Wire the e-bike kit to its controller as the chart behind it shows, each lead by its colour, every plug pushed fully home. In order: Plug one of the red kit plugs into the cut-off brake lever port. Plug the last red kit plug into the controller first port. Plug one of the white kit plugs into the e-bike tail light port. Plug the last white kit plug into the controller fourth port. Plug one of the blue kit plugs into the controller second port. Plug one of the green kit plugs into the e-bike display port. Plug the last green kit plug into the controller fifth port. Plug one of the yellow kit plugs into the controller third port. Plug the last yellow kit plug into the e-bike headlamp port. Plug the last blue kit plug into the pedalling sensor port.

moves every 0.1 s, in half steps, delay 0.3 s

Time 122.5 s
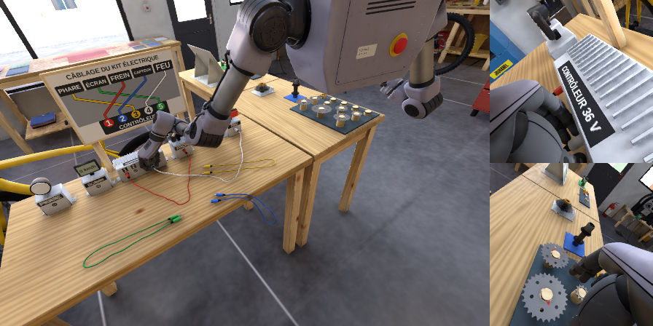C539 R609615530498600499466500594096t515488623i526605624m505606625r484606622l460602603e653598441 L385657447499600501580500559022t515471624i522434625m505434625r488459560l473461554e464593405

hold
L506490490500498500500
L518474477500494500500
L531466454500484500500
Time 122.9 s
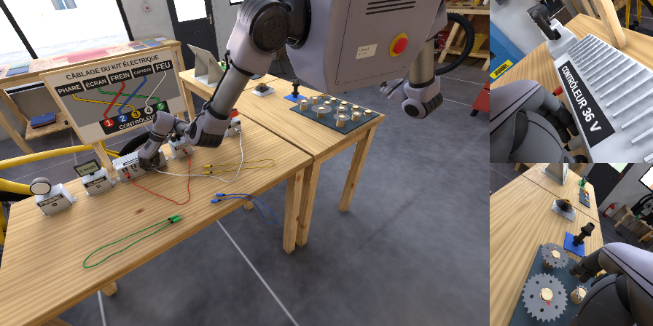C539 R609615530498600499466500594096t515488623i526605624m505606625r484606622l460602603e653598441 L385657447499600501580500559023t515472625i522435625m505434625r489460565l473462559e464593405

L542468435500470500500
L548476424500462500500
L551482423501458498500
L550484421501456498500
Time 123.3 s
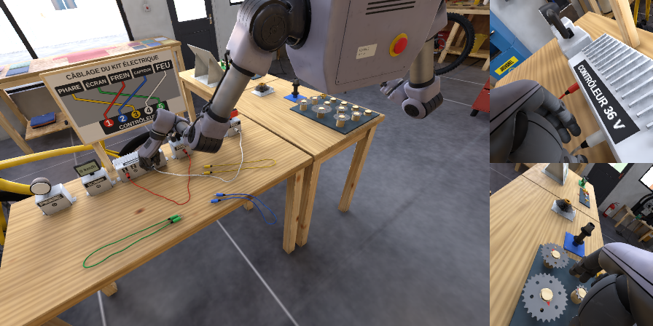C539 R609615530498600499466500594096t515488623i526605624m505606625r484606622l460602603e653598441 L389652442499600501577500564023t515472625i522435625m505434625r489460566l473462559e464593396

L550484421499456497500
L550486421499456497500
L549486423498456499500
L544486429498460499500
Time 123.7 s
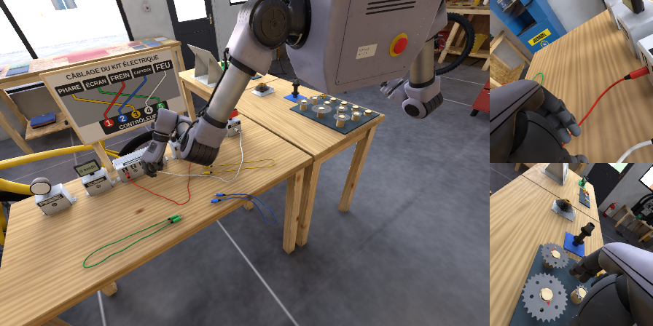C539 R609615530498600499466500594096t515488623i526605624m505606625r484606622l460602603e654598441 L400648425498600502553500585023t515472625i522435625m505434625r489460566l473462559e463590379

L535488443501468498500
L520492465501480498500
hold
L503500499
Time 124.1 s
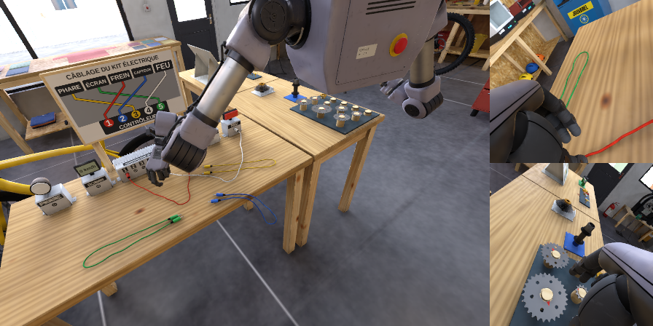C539 R609615530498600499466500594096t515488623i526605624m505606625r484606622l460602603e654598441 L411645408497600501525500597023t515472625i522435625m505434625r489460566l473462559e457579363

hold
hold
hold
hold
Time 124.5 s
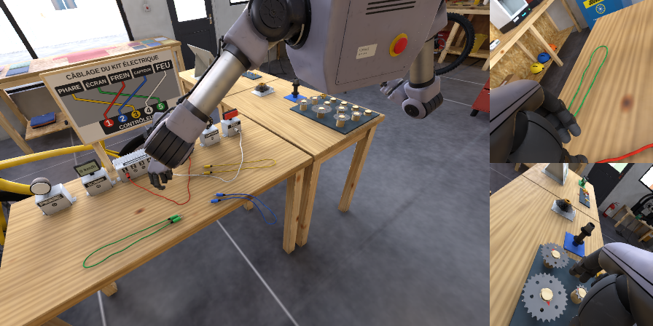C539 R609615530498600499466500594096t515488623i526605624m505606625r484606622l460602603e653598441 L413644404497600501516500599023t515472625i522435625m505434625r489460566l473462559e453572358

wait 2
B500499501
B501492505
B503480512
B505467521
L506504502 B507456528
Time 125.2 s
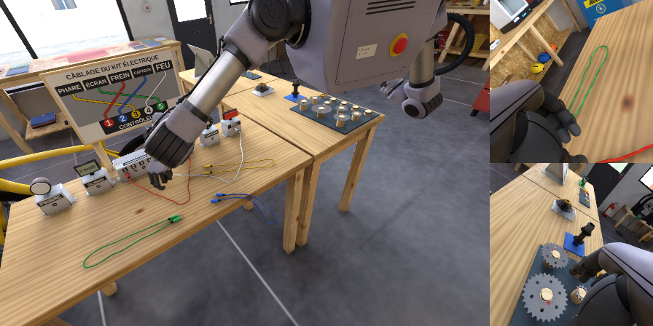C539 R609615530498600499466500594096t515488623i526605624m505606625r484606622l460602603e654598441 L413644403498600501516500599023t515472625i522435625m505434625r489460566l473462559e453572358

B509447534
B510443537
B510440539
B510440538
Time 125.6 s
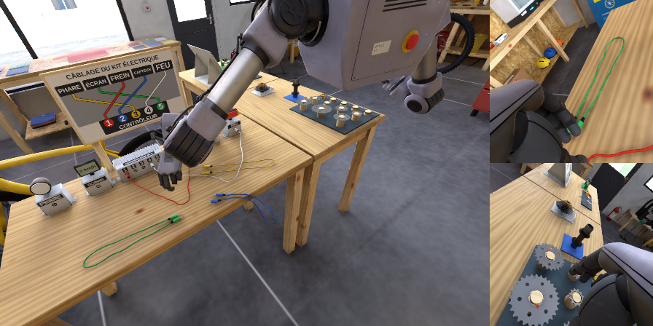C539 R613615539498600499460500592096t515488623i526605624m505606625r484606622l460602603e663598453 L425644401498600501510500599023t515472625i522435625m505434625r489460566l473462559e468571358

B509444536
B508450532
B507460525
B505471519
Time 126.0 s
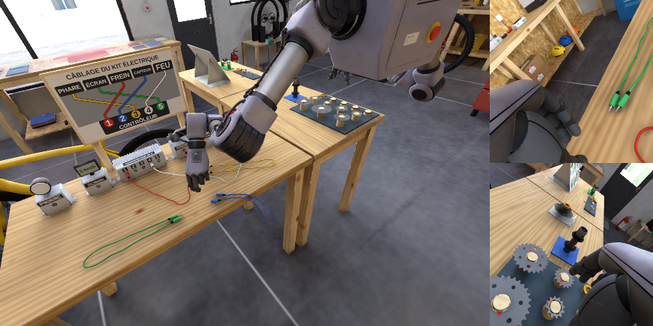C539 R621615557498600498450500586096t515488623i526605624m505606625r484606622l460602603e679598477 L450644398498600500498499600023t515472625i522435625m505434625r489460566l473462559e497571361

B502484511
hold
hold
hold
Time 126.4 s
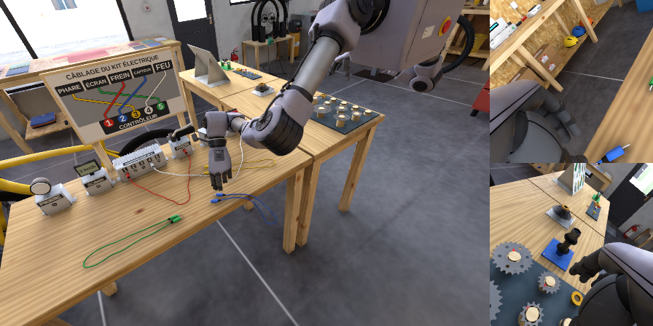C539 R625615571498600498443500582096t515488623i526605624m505606625r484606622l460602603e690598496 L467644399498600500490499600023t515472625i522435625m505434625r489460566l473462559e517572365

hold
hold
hold
L488524498500502500500
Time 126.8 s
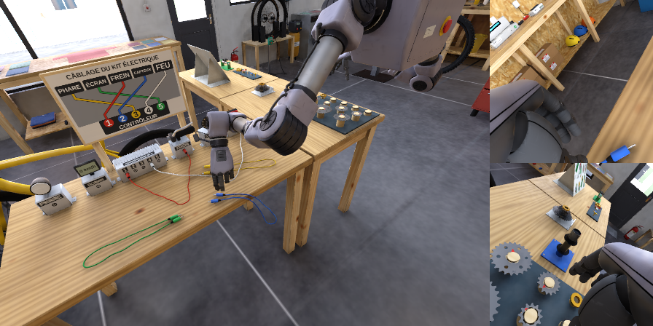C539 R624615571498600498442500582096t515488623i526605624m505606625r484606622l460602603e690598497 L468644398497600500490500599023t515472625i522435625m505434625r489460566l473462559e518572365

L478550496500504500500
L477568498500504500500
L477570498500504500500
L485560499
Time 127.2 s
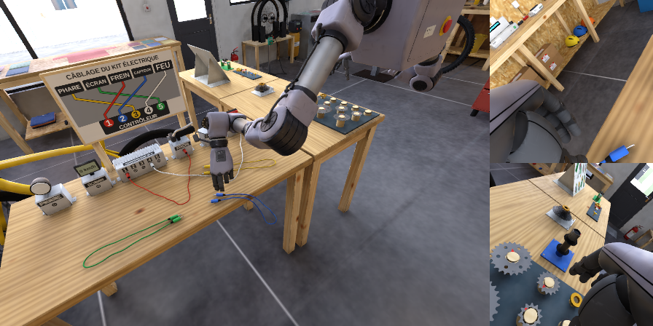C539 R624615571498600498442500582096t515488623i526605624m505606625r484606622l460602603e690598497 L467646398497600500490500600023t515472625i522435625m505434625r489460566l473462559e519574366

L496544500499502502500
L500532500
L502522501
L500510500
